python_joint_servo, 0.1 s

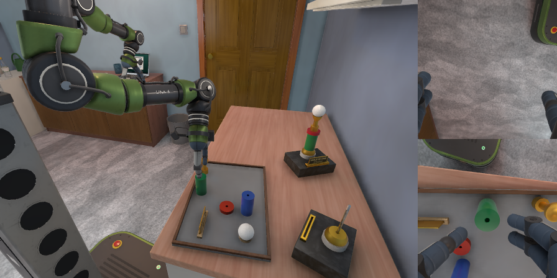R joints 23 -20 99 -28 -108 -46, 238 -340 116, 0 0 -100, 93 37 0, 47, tips 0 -32 145, 12 32 146, -12 32 146. L joints 7 51 19 -4 -110 -7, 632 292 222, 0 0 -100, -100 0 0, 126, tips 0 75 145, 12 -74 147, -12 -74 147. Torso joints 803. Base. Camera -232 -612 535, 77 39 -50, 44 -90 -2
right.servo_j([0.395, -0.343, 1.731, -0.495, -1.883, -0.809])
right.gripper.move(0.047)
right.move_thumb(0.000, -0.032, 0.145)
right.move_index(0.012, 0.032, 0.146)
right.move_middle(-0.012, 0.032, 0.146)
left.servo_j([0.114, 0.889, 0.336, -0.077, -1.920, -0.114])
left.gripper.move(0.126)
left.move_thumb(0.000, 0.075, 0.145)
left.move_index(0.012, -0.074, 0.147)
left.move_middle(-0.012, -0.074, 0.147)
torso.move(0.803)
base.move(0.000, 0.000, 0.000)

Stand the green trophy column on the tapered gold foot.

right.servo_j([0.393, -0.334, 1.677, -0.488, -1.845, -0.786])
right.move_middle(-0.012, 0.032, 0.147)
left.servo_j([0.113, 0.890, 0.334, -0.077, -1.919, -0.113])
